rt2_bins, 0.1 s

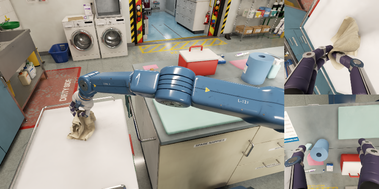R 547 -225 422, 0 0 -100, 0 100 0, 126, tips 0 -75 146, 12 74 147, -12 74 147. L 476 867 163, 31 45 -84, -48 -69 -54, 0, tips 0 8 145, 12 -4 147, -12 -4 148. Camera -136 678 676, 79 -15 -59, -21 -98 -3

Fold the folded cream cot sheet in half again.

0 128 128 128 128 128 128 0 128 128 128 128 128 128 128 128 128 132 134 126 136 123 129 254 128 128 128 128 128 128 128 128 128
